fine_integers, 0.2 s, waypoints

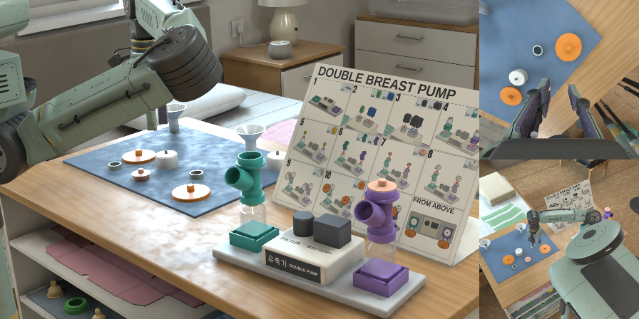R 577 41 166, -1 -1 -100, -80 -60 1, 33. Base. Camera -326 -1173 634, 64 68 -35, 71 -70 -5
57708,4141,16566,27985,-14008,-34,3292,0,0,0

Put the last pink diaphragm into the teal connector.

58022,8252,12766,28109,-14037,-20,3289,37,11,-6
